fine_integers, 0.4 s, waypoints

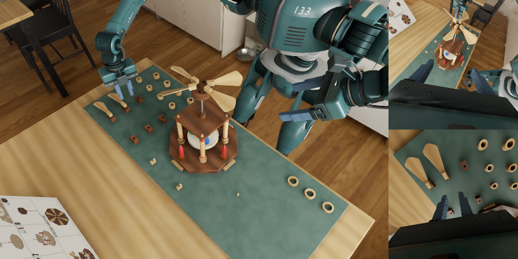R 571 -282 123, -1 0 -100, -96 26 1, 26. L 403 232 337, 24 -75 -62, -95 -31 1, 90. Base. Camera 864 421 833, -39 -46 -79, -72 69 -5
57101,-28186,12344,19024,-24921,-162,2620,40319,23215,33729,19757,-14187,9501,9027,0,0,0

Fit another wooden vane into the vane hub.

57547,-32723,7694,22368,-22067,-80,2619,40330,23218,33712,19758,-14186,9496,9028,1,0,0
